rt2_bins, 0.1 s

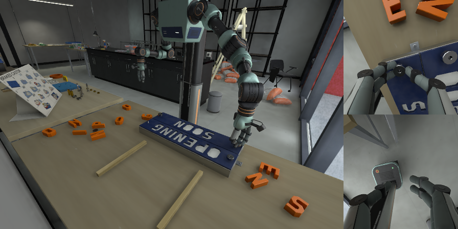R 239 -261 106, 0 0 -100, -17 -99 0, 38, tips 0 -28 145, 12 27 146, -12 27 146. L 312 721 65, -5 0 -100, 99 -9 -5, 18, tips 0 17 145, 12 -17 146, -12 -18 147. Base. Camera 879 957 479, -56 -69 -46, -78 62 3

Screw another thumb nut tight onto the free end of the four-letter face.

0 128 128 128 128 128 128 178 128 128 128 128 128 128 128 128 128 126 128 129 128 128 128 246 128 132 129 128 125 129 128 124 129 128 128 128
